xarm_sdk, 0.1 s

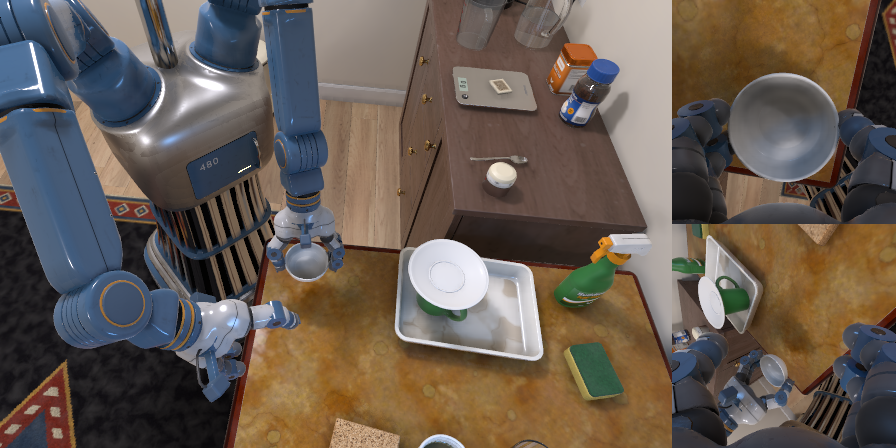R 641 -216 973, 29 58 -76, -26 -71 -65, 87, tips 0 -55 116, 15 54 118, -16 54 117. L 527 -37 856, 34 -21 -92, -55 -84 -1, 76, tips 0 50 116, 15 -49 118, -16 -49 118. Camera 861 -306 1568, -41 42 -81, 65 76 6
right.set_servo_cartesian([641.0, -216.0, 973.0, -139.4, -3.3, -22.8])
right.set_gripper_position(645)
right.move_thumb(0.0, -55.5, 116.3)
right.move_index(15.3, 54.0, 117.6)
right.move_middle(-15.5, 54.0, 117.5)
left.set_servo_cartesian([526.5, -36.8, 855.7, -179.5, -23.3, -33.3])
left.set_gripper_position(564)
left.move_thumb(0.0, 49.7, 116.2)
left.move_index(15.2, -49.2, 117.7)
left.move_middle(-15.6, -48.6, 117.6)

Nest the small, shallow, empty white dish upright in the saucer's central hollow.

right.set_servo_cartesian([641.3, -215.7, 972.7, -139.5, -3.3, -22.9])
right.set_gripper_position(647)
right.move_thumb(0.0, -55.8, 116.3)
right.move_index(15.4, 54.4, 117.6)
right.move_middle(-15.5, 54.4, 117.5)
left.set_servo_cartesian([554.9, -9.8, 880.4, -178.9, -23.2, -30.0])
left.set_gripper_position(454)
left.move_thumb(0.0, 44.0, 116.2)
left.move_index(15.2, -43.7, 117.7)
left.move_middle(-15.5, -43.3, 117.5)
